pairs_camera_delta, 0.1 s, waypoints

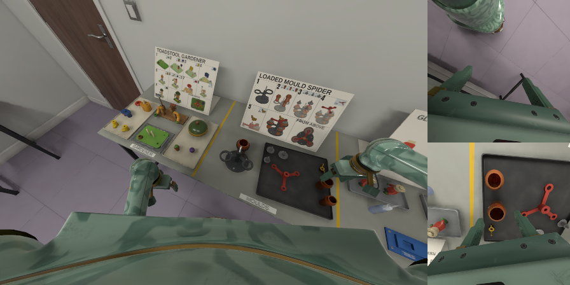R 474 143 565, -1 54 84, -100 -4 1, 66. L -231 208 649, 0 55 83, -100 -4 3, 110. Base. Camera 660, 0 -55 -83

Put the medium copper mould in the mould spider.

R: position x=+0 y=+1 z=+2 rotation rx=-0.5 ry=+0.9 rz=+0.1 | L: position x=-1 y=+0 z=+0 | base forward=+0 left=+0 turn_left=+0.0
